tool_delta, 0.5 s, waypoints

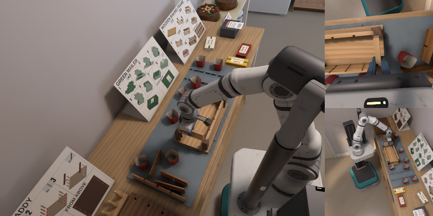R -3 899 535, 0 100 0, -45 0 -89, 12. Base. Camera 1033, -12 79 61, 99 15 0

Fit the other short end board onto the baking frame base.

R500500509500500500488
